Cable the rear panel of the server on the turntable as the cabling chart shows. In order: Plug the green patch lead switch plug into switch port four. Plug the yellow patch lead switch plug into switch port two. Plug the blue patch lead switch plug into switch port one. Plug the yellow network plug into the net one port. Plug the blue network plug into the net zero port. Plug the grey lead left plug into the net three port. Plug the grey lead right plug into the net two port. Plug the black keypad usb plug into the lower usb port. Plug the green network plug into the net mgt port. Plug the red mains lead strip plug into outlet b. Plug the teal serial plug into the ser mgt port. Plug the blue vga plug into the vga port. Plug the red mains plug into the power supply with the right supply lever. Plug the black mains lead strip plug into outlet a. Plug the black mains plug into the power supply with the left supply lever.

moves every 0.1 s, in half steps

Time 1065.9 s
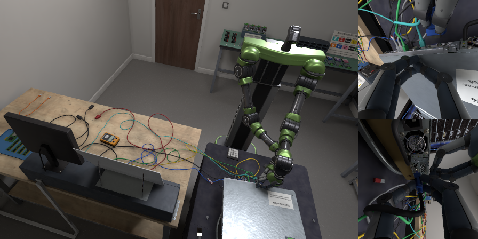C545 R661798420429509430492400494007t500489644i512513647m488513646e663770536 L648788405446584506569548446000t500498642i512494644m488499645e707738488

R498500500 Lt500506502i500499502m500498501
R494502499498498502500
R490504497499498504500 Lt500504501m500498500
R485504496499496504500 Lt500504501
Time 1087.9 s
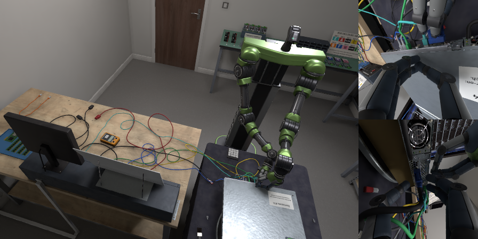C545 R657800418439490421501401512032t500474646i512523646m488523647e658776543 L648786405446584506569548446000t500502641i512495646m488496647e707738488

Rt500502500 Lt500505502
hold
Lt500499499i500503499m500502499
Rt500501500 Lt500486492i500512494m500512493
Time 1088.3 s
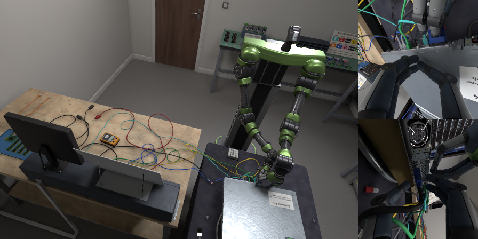C545 R657800418439490421501401512030t500476646i512523646m488523647e658776543 L648786405446584506569548446000t500504641i512494646m488496647e707738488

Lt500476485i500520489m500521488
Li500518490
R500498504 Lt500488494i500511495m500512494
R503500508 Lt500495497i500506497m500507497
R505500511 Lt500500501i500501500m500502500
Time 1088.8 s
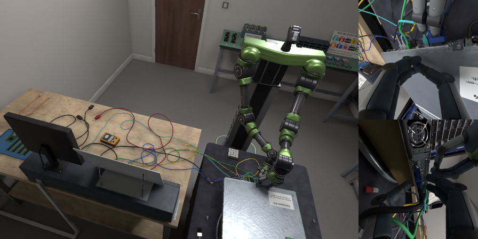C545 R657800418439490421501401512030t500477646i512523646m488523647e658776544 L648786405446584506569548446000t500499639i512497644m488499645e707738488

R508502513t500499499 Lt500506503i500496502m500497502
R510502513 Lt500507503i500496502m500497502
R510502513
R512502515t500499500 Lm500498501
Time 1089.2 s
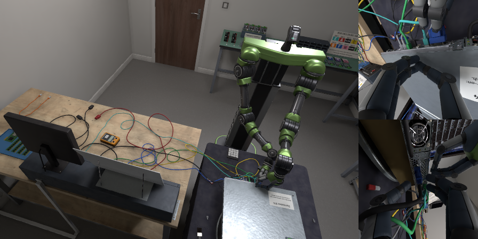C545 R658800420439490421501401512030t500476645i512523646m488523647e658777545 L648786405446584506569548446000t500503641i512494646m488496647e707738488

R512504515
R512504515t500499501 Lt500495498i500504498m500504498
R510504515 Lt500484491i500513493m500514492
R510504517 Lt500475483i500521488m500521486
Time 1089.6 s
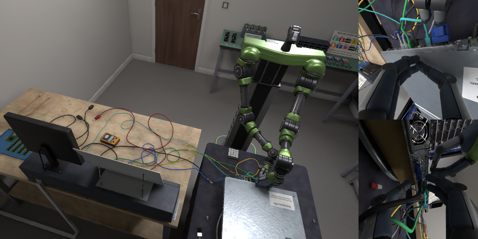C545 R660801422439490421501401512030t500476645i512523646m488523647e658777546 L648786405446584506569548446000t500502641i512496645m488497646e706738488

R510506517 Lt500481488i500517491m500517490
R510506517t500499500 Lt500490494i500510495m500510495
R510506517 Lt500496498i500504498m500505498
R510506517 Lt500502501i500499501m500500501
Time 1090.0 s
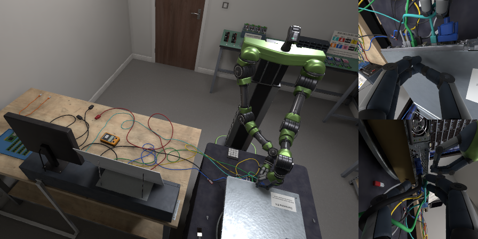C545 R661801424439490421501401512030t500476646i512523646m488523647e659778547 L648786405446584506569548446000t500499639i512498644m488499645e707738488

R512506517 Lt500507504i500495503m500496503
R512506517t500498500 Lt500507503i500495502m500496502
R498498498
R494498497
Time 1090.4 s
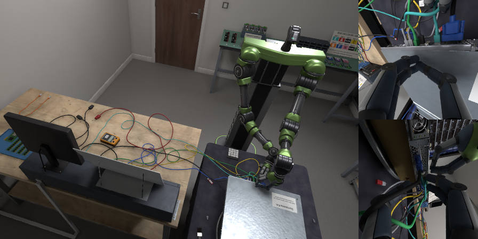C545 R663802425439490421501401512030t500476645i512523646m488523647e659778548 L648786405446584506569548446000t500504641i512493646m488495647e707738488

Lt500502501i500499500
Lt500500501i500501500m500501500
Ri500499500 Lt500499501
Lt500498500m500502499
R498500502 Lt500488495i500509496m500510495
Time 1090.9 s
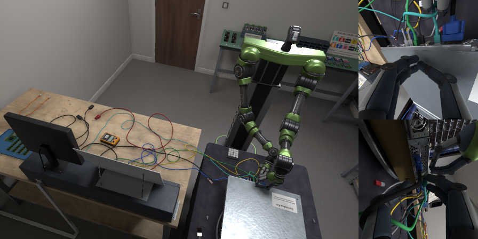C545 R662801424439490421501401512031t500476646i512523646m488523647e659778548 L648786405446584506569548446000t500505643i512493646m488495647e707738488

R496496502i500500501 L500496504t500478488i500518491m500518490
R494492503i500500501 L500494504t500476485i500520489m500521488
R493488505 L500492504t500485491i500513493m500515492
R493486505 L500492502t500493496i500507497m500508496
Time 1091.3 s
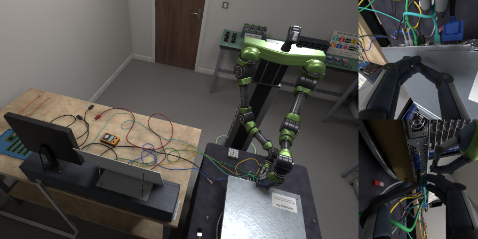C545 R661801424439490421501401512031t500475646i512523647m488523647e658778548 L648785405446584506569548446000t500498640i512498644m488499645e707738488

R493486505 L500490502t500499499i500502499m500503498
R495484507 L500490502t500505502i500497501m500498501
R497484508t500501500i500500499 L500488504t500506502i500496501m500498501
R497484508 L500488504m500498501
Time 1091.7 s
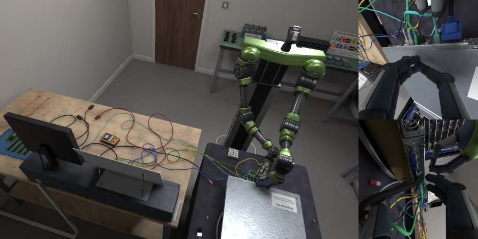C545 R660798425439490421501401512031t500475646i512523647m488523647e658779549 L648784405446584506569548446000t500501641i512495646m488497646e706737488

R499484508 L500488504
R499482508 L500488504
R499484508 L500488502
R499484510 L500488502
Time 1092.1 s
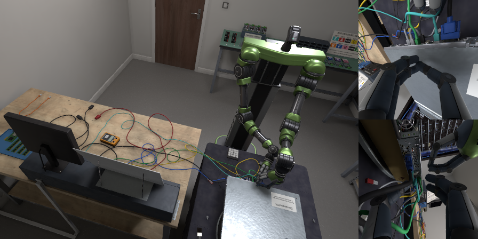C545 R660796426439490421501401512030t500476646i512523646m488523647e657780550 L648782405446584506569548446000t500503642i512493646m488496646e706737488

R499484510 L500486502
R501484512 L500486504i500501500
R501484512 L500486504
R501486512 L500486504
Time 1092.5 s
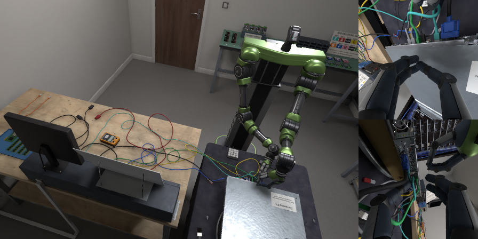C545 R660794427439490421501401512031t500475646i512523646m488523647e657780551 L648780405446584506569548446000t500504642i512493646m488496647e706737488

R501486510 L500486504i500501500
R501486510t500501500 L500486502
R501486510 L500486502t500500501
R503486512 L500488502m500501500
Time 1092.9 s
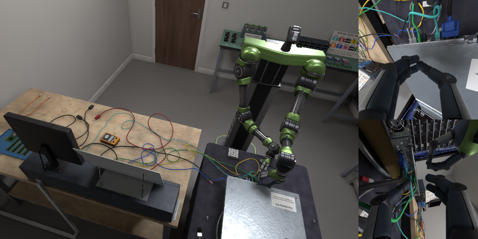C545 R660792428439490421501401512030t500476646i512523646m488523647e657781553 L648779405446584506569548446000t500505643i512494646m488495647e706736487

R503486512 L500488504
R503486512 L500488504i500501499
R503486512 L500488504
R505486511 L500490504
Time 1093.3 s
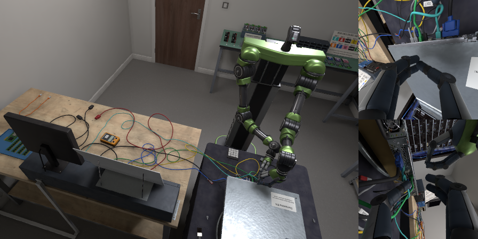C545 R661790430439490421501401512030t500476646i512523646m488523647e656781554 L648777405446584506569548446000t500504643i512494646m488496647e706736487

R505488511 L500490502t500499500i500501500
R506488513 L500490502
R506488513 L502488502
R506488513 L502488504m500502499
